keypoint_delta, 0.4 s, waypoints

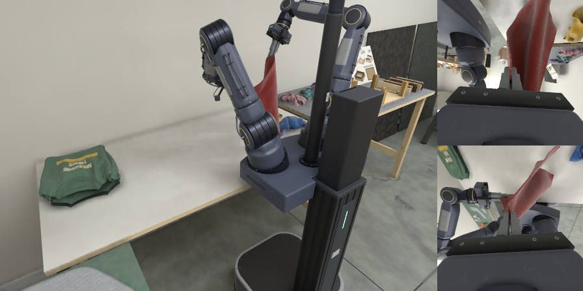R 241 284 1330, -37 84 -40, 80 51 32, 3. L 143 448 1232, 82 55 17, -21 1 98, 3. Base. Camera 1589, -1 50 87, 100 3 0

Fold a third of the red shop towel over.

R509510496488500519483495506 L492463485466536508467537517 B500500500
